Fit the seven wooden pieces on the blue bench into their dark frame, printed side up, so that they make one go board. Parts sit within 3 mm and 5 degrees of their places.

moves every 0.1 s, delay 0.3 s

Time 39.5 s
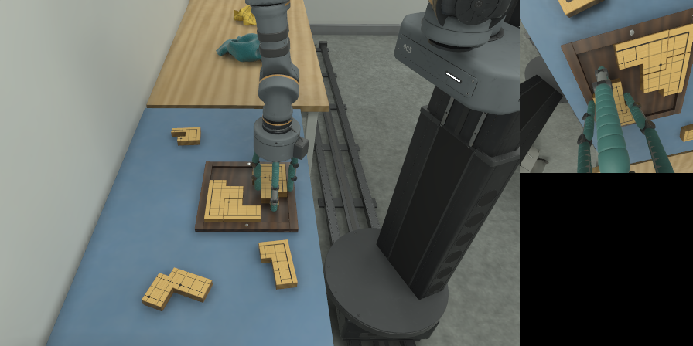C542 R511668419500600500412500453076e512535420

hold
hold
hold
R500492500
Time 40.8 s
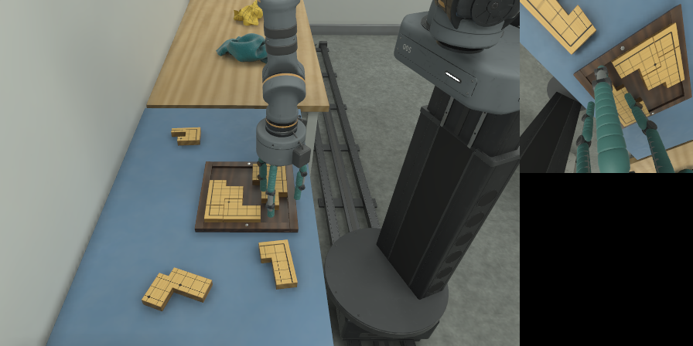C542 R513662406500600500400500490081e517529406

R504500453499539500500
R502500465499528500500
R500502481499516500500
R498504492499506500500
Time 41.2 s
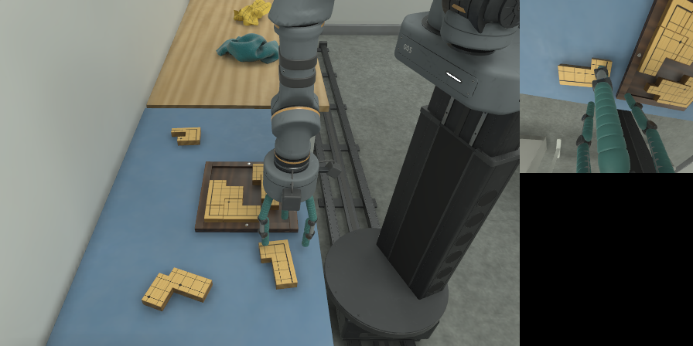C542 R516662380500600501420499560081e523530382

R498504498
R499504500
R499503500
hold
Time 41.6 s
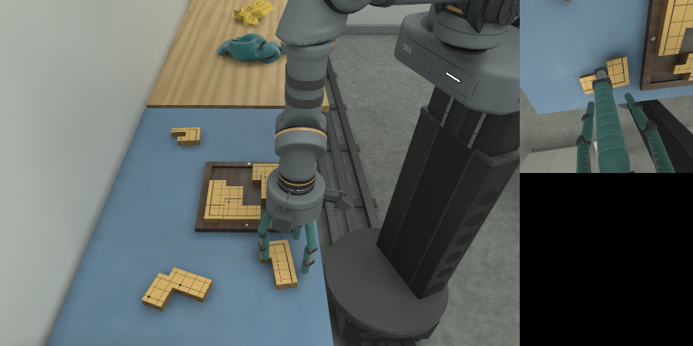C542 R517663370500600501440499580081e524531374

hold
hold
hold
R500502500
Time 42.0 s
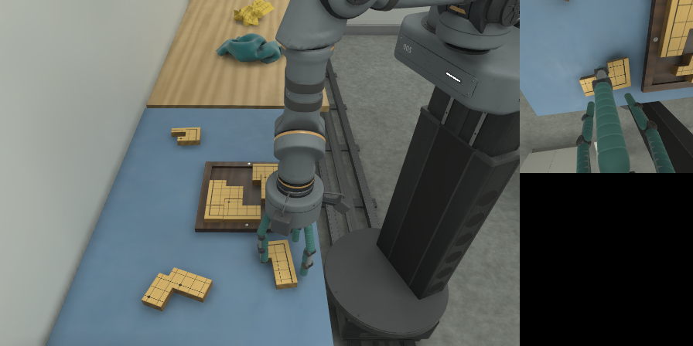C542 R517665370500600500440500580081e524532374

R499505500
R499509501
R500511501500500500496
R500509500
R500506499
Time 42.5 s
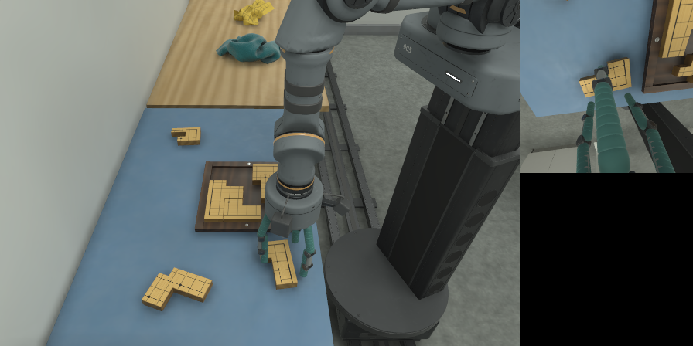C542 R517666370500600500440500580081e524533374

hold
hold
R500500500500500500476
hold
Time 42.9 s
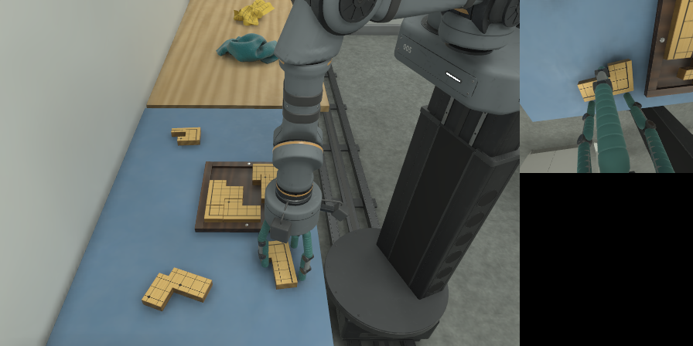C542 R517670370500600500440500580077e524537374

hold
hold
hold
hold
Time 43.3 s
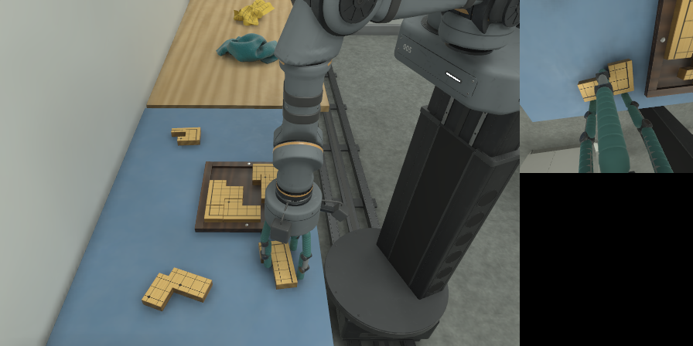C542 R517670370500600500440500580063e524537374

hold
R500500500500500500490
hold
hold
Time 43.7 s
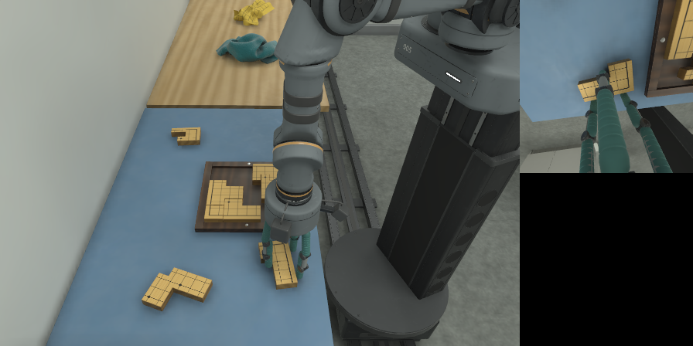C542 R517670370500600500440500580061e524537374

hold
hold
R500493500
R500485501
R498480504500498500500
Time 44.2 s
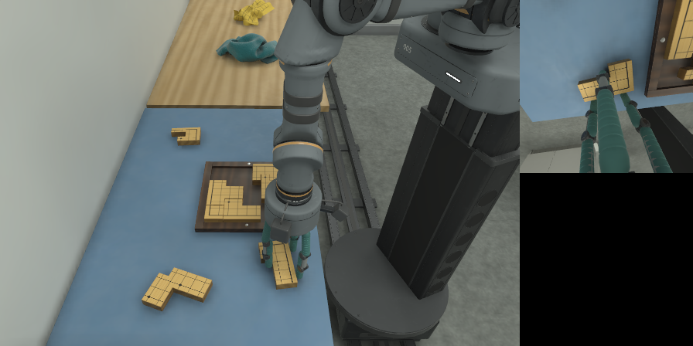C542 R517670370500600500440500580061e524537374

R496481510500495500500
R490488523500488500500
R484496536500480499500
R478500548500474499500
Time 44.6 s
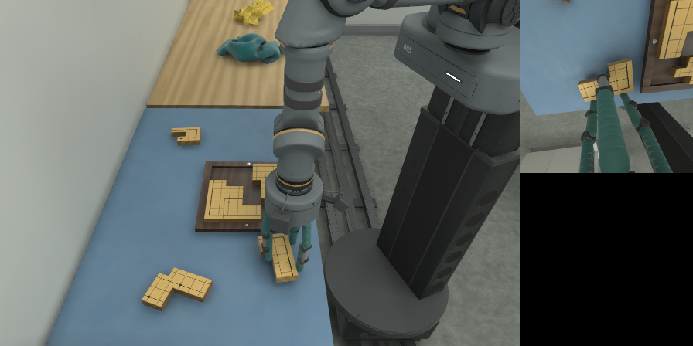C542 R516663371500600500438500578061e524532375

R475500556500471500500
R474500558500469500500
R475501557500468500500
R475502557500468500500
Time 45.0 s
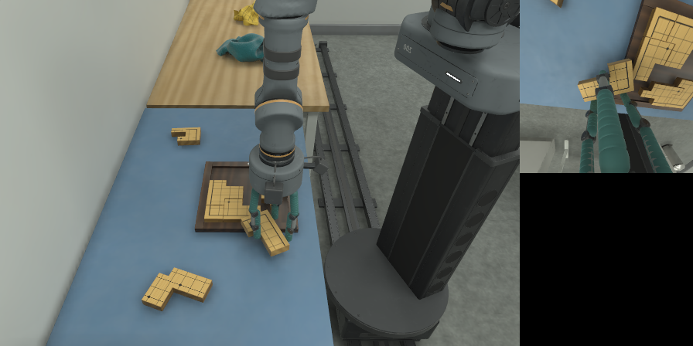C542 R510661385500600500419500559061e518529388

R473501559500469500500
R473499560500470501500
R473499558500470501500
R473499555500471501500
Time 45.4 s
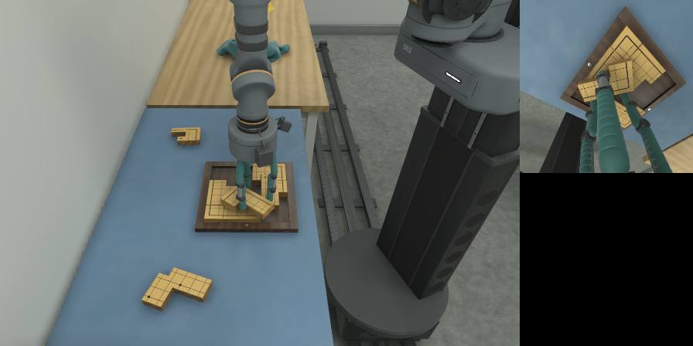C542 R497662413501600500400501509061e507529411

R476500549500475500500
R483500536500482501500
R491500521500489500500e499501518
R495500507500495500500
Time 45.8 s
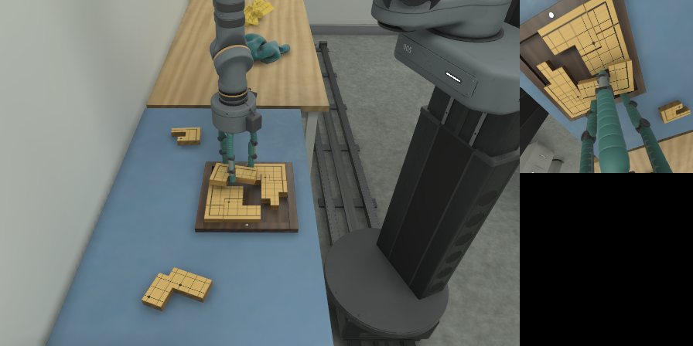C542 R486661438500600500407500464061e496529435

R498502499e536513481
R499503499
R506503498
hold
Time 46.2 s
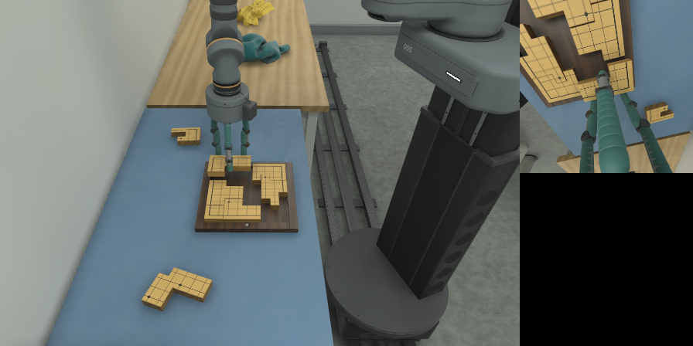C542 R483662446500600501413500451061e494530445

hold
hold
hold
hold
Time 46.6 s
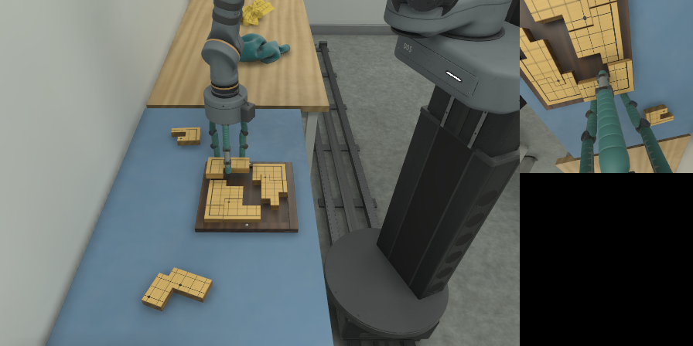C542 R483662444500600499413499451061e501533441

hold
hold
hold
R502501500
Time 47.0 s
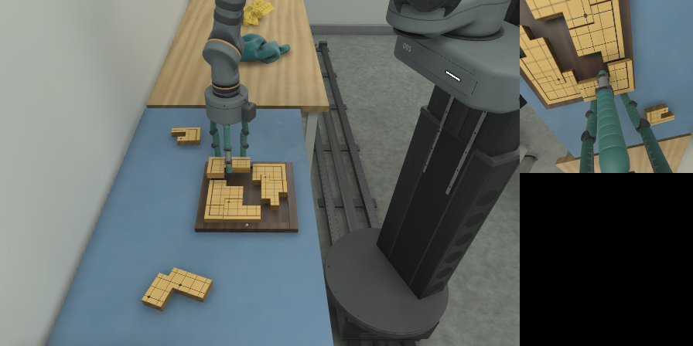C542 R483663445500600499413500451061e503533440

R504501499500499500500
R504501499
R502502500
R500504500
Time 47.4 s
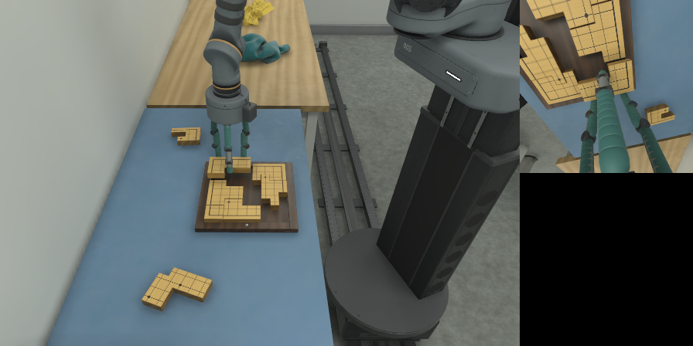C542 R484663445500600499413500451061e503533440

R499505500
R500505500
R501506499
R501506499
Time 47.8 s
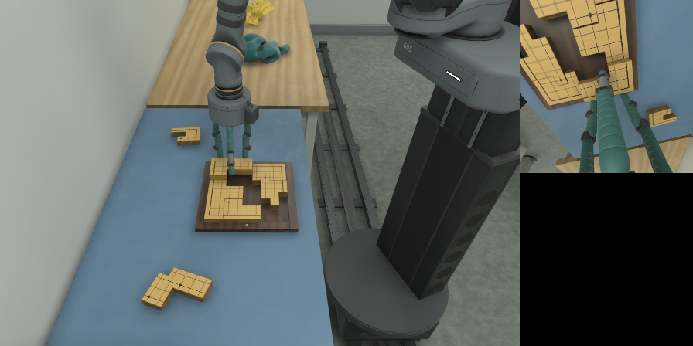C542 R485664445500600500413500451061e503534440

R500505500
R500504500
R500504500
hold
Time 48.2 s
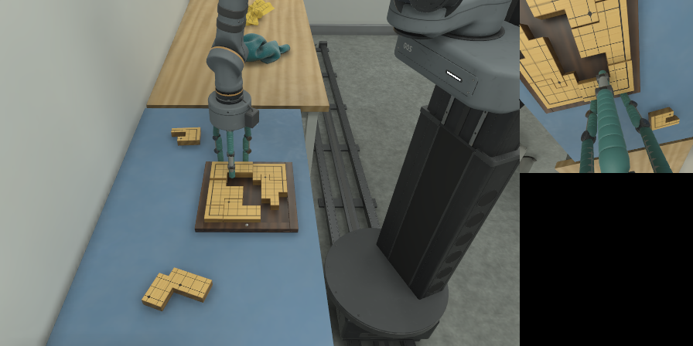C542 R485667444500600500413500451061e502536440

R500501500
hold
hold
hold
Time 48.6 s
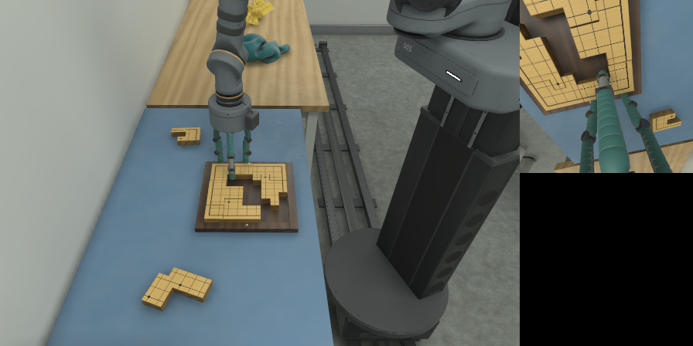C542 R485668444500600500413500451061e502538440

R500500500500500500510
R500500500500500500507
hold
hold
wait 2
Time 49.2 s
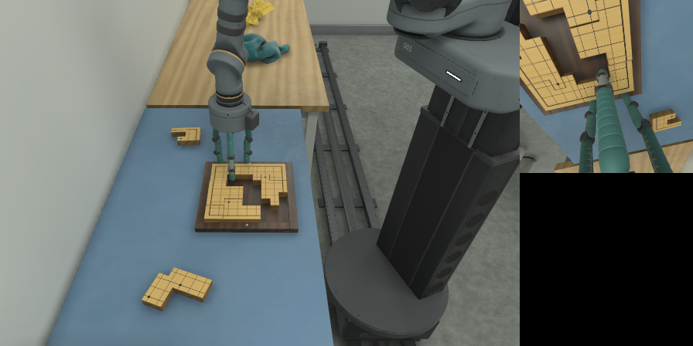C542 R485668444500600500413500451068e502538440

R500494500
R499488501
R496485504500501500500
R492487509500503500522
R483493519500505500500
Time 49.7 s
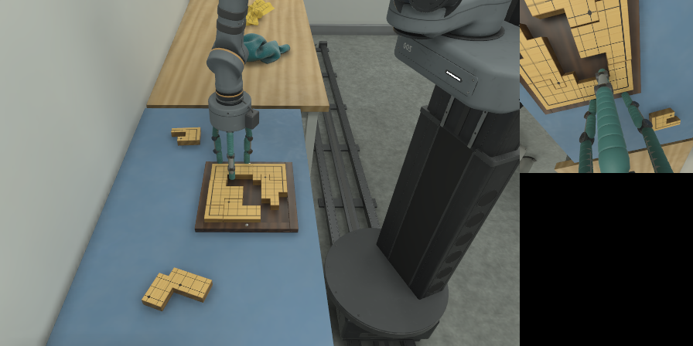C542 R485666445500600500413499451068e502537440

R473499529500508500500
R465501538500510500500
R461500542500511500500
R460500543500511500500
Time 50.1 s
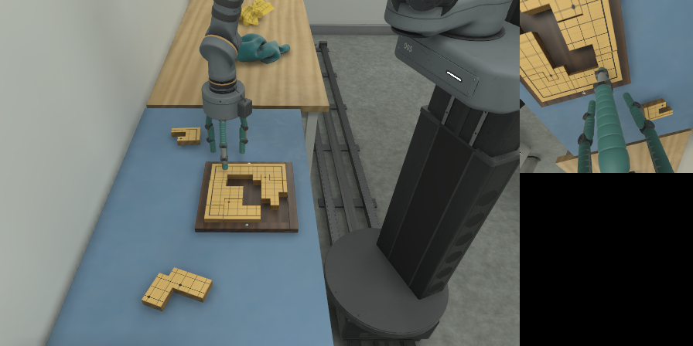C542 R481662449499600500411499454075e502533443

R460500543500511501500
R462500541500511502500
R465500537500510502500
R474500527500507501500
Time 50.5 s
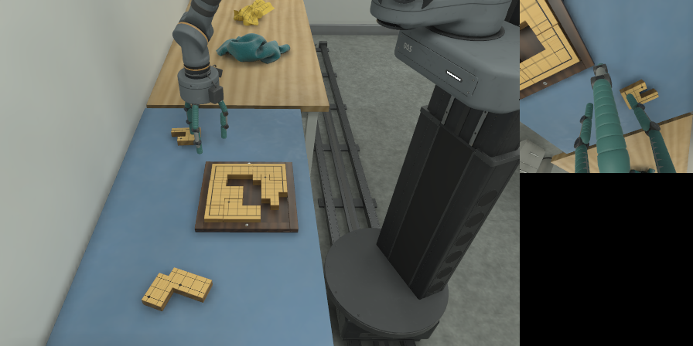C542 R463662468501600500404501471090e498541455

R483501517500504501500
R492503507
R497506502
R498506500
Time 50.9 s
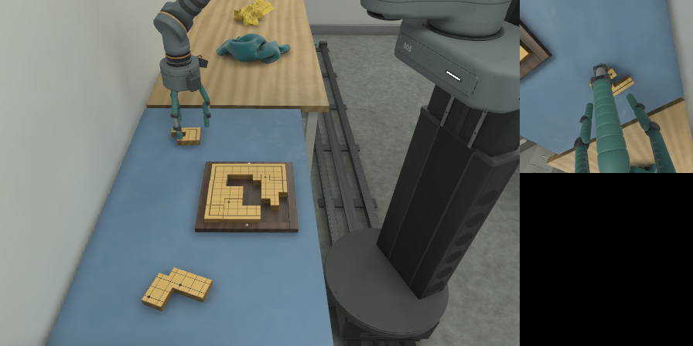C542 R450662482500600500401500483090e496553466

R499505500
hold
R500501500
R500501500
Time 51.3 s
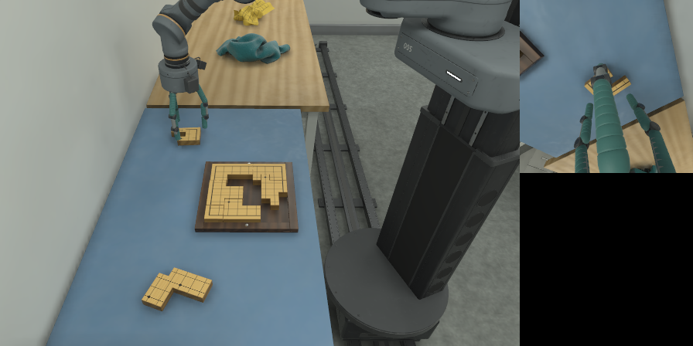C542 R449664483500600500401500484090e496558468

hold
hold
hold
R500502500
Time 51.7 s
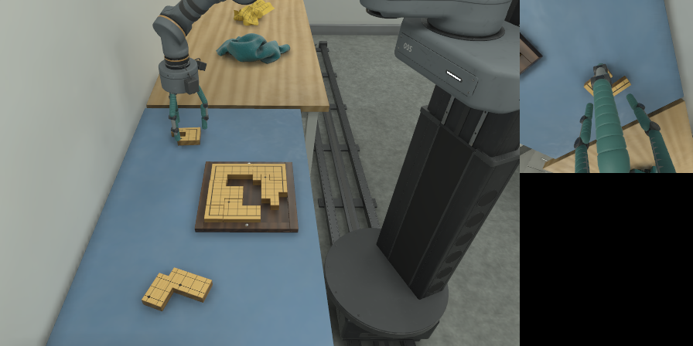C542 R449665483499600500401499484090e496559468

R499505500
R499509500
R499511500500501500496
R499510500
R499506501
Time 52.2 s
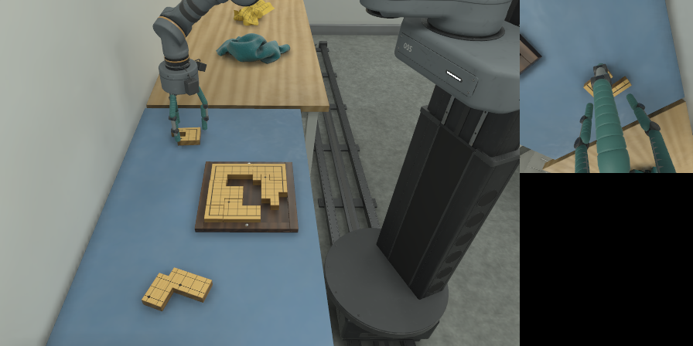C542 R449666483499600500401499484090e496560468

R500503500
hold
hold
R499500500500500501483
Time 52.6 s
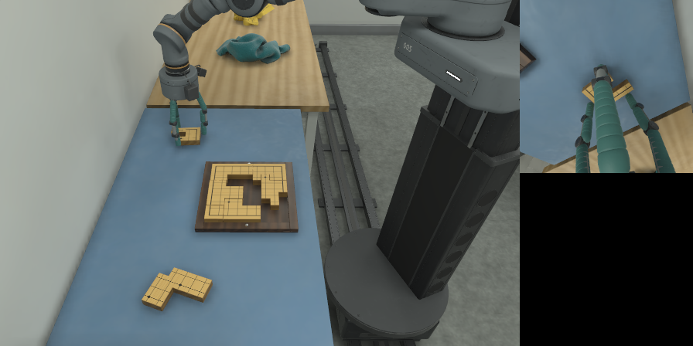C542 R448670483499600500401499485086e497566468

hold
hold
R500499500
hold
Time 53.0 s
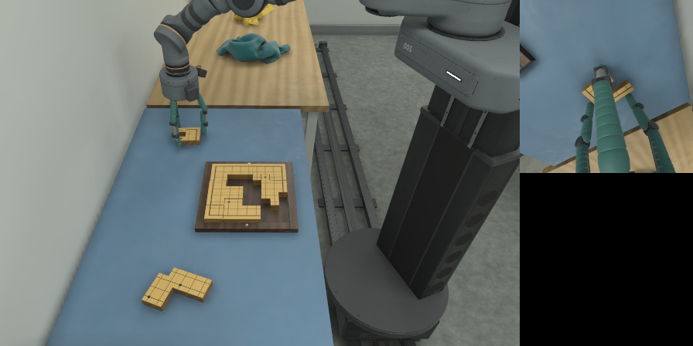C542 R448670483499600500401499485086e497565468

hold
hold
R500500500500500500490
hold
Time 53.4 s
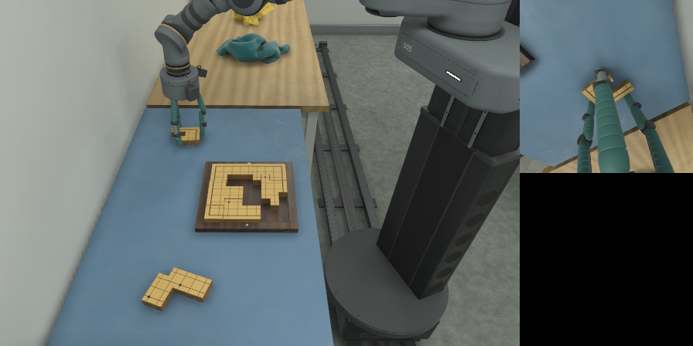C542 R449670483499600500401499485077e497565468

hold
hold
hold
R500493500
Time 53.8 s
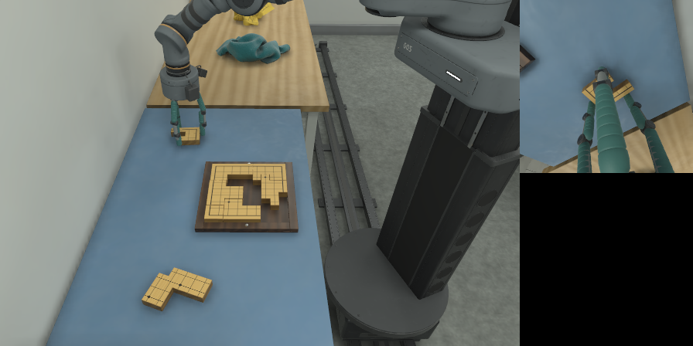C542 R449670483499600500401499485076e497565468

R500485499
R503480497500502499500
R507481492500505499500
R516487481500512499500e502472480
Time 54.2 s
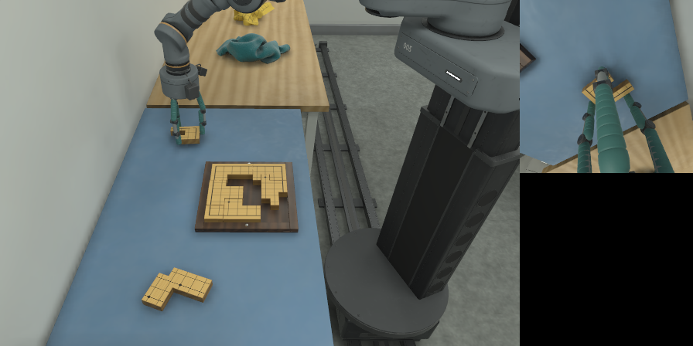C542 R448668484498600500401498485076e497563468

R527495469500519499500
R536499458501525499500
R540500453501529499500
R543500451500531498500
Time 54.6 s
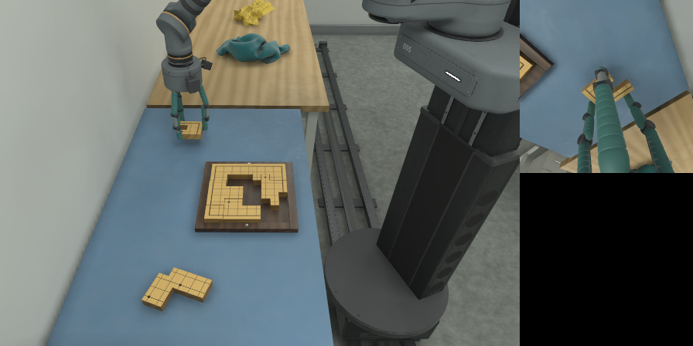C542 R453662478498600499400498498076e496551464

R543500451500531498500
R542500451500531499500
R542500451500531499500
R542500452500531499500
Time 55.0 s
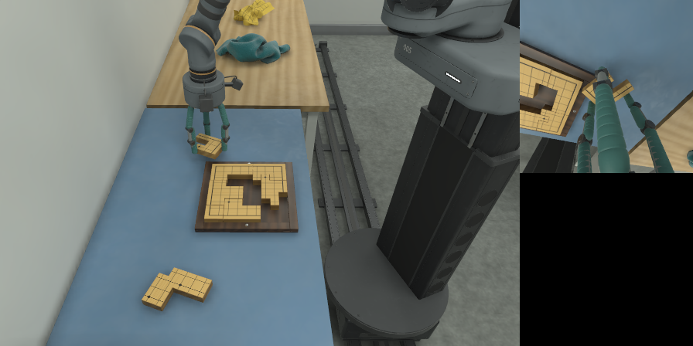C542 R470661458499600501409498541076e502540448

R542501452500531499500
R542500451500532499500
R541500452500531499500
R539500454500529499500
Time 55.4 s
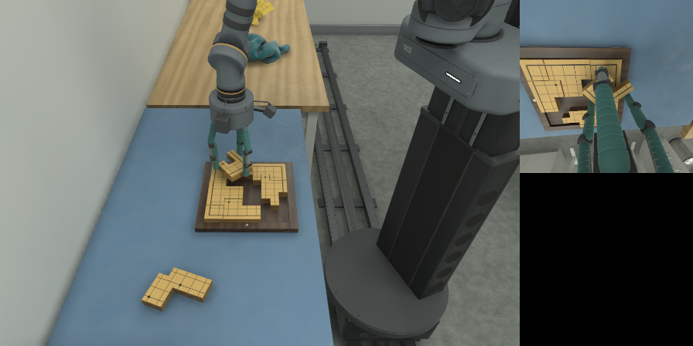C542 R486661439499600502432498574076e510534432

R534500460500526500500
R525500470500519500500
R516500482500512499500
R508502491
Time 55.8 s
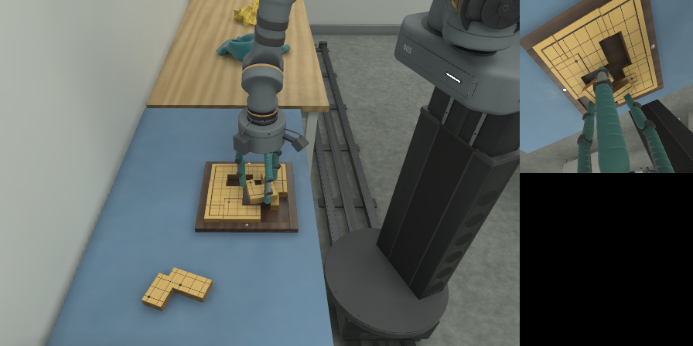C542 R506662416500600502477498597076e520531415

R503504497
R501504498499500500500
R501502499
hold
